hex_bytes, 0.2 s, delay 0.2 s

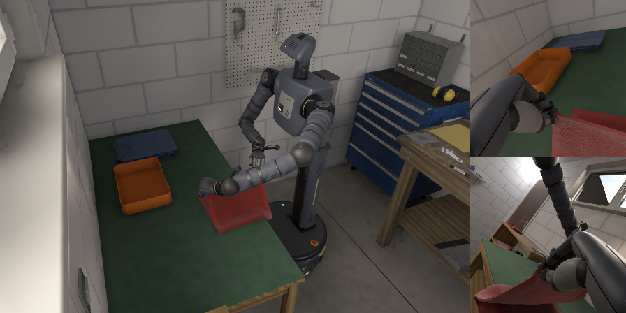R 133 1019 1293, -5 64 -77, -4 -77 -64, 0, tips 14 42 124, 22 52 126, 4 44 124, -13 47 122, -27 49 109. L -110 1016 1171, -7 89 46, 88 27 -39, 0, tips 15 -40 125, 22 -52 126, 3 -45 124, -12 -47 122, -28 -49 109. Base. Camera 1333, 0 58 82, 100 -1 0

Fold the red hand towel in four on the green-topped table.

7A970E7F97FC7A684BFFF8008008008008008008008008008008008008008008008257A18E67C680A829FFF800800800800800800800800800800800800800800800800800800
